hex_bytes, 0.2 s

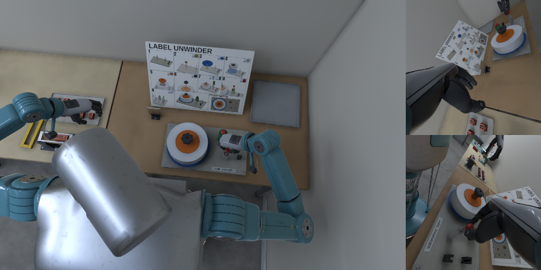R 100 950 262, 1 100 0, -90 1 44, 4, tips 15 34 124, 16 61 125, 6 44 63. L -409 874 363, 0 100 1, -81 0 -59, 43, tips 15 -18 124, 21 -76 126, 4 -75 126. Base. Camera 1077, 0 95 32, 100 0 0

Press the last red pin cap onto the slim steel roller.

800800800800800800FFF8008008008008008008008008008008008008008008008F1800800800800800800800800800800800800
